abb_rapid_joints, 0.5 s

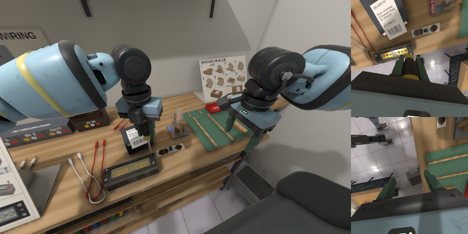R joints 134 71 -85 133 -71 101 -26, 350 -301 191, -1 0 -100, 100 0 -1, 75. L joints 129 6 -85 85 102 -97 -128, 472 -38 194, 0 0 -100, -47 -89 1, 29. Torso joints 406. Base. Head -21 39. Camera 193 -31 472, 72 -28 -63, -36 -93 0
T_ROB_R: MoveAbsJ [133.7,71.0,-85.4,132.6,-71.2,101.2,-26.3], vmax, fine, tool0;
T_ROB_R: g_MoveTo 74.6;
T_ROB_L: MoveAbsJ [128.6,6.0,-85.4,84.6,101.6,-96.6,-128.0], vmax, fine, tool0;
T_ROB_L: g_MoveTo 28.8;
Set_torso [406.1];
Set_base [0.0,0.0,0.0];
Set_head [-21.1,39.2];

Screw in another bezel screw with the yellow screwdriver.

T_ROB_R: MoveAbsJ [133.6,71.0,-85.5,132.6,-71.3,101.1,-26.3], vmax, fine, tool0;
T_ROB_L: MoveAbsJ [131.1,6.3,-87.6,84.2,104.2,-95.0,-92.4], vmax, fine, tool0;
T_ROB_L: g_MoveTo 0.0;
Set_base [0.0,-0.1,0.0];
